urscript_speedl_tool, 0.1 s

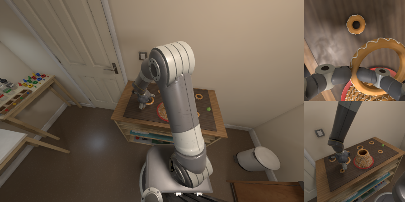R -53 726 529, 8 98 18, 47 -20 86, 7, tips 0 -17 158, 30 95 176, 0 13 161, -30 97 176. Base. Camera 872, 0 79 61, 100 0 0

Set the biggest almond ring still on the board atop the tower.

speedl(in_tool([-0.192, 0.081, -0.084, 0.00, -0.02, -0.06]), a=5)
rq_move(255)
set_thumb([0.000, 0.000, 0.000])
set_index([0.000, 0.000, 0.000])
set_middle([0.000, 0.000, 0.000])
set_ring([0.000, 0.000, 0.000])
set_base([0.000, 0.000, 0.00])
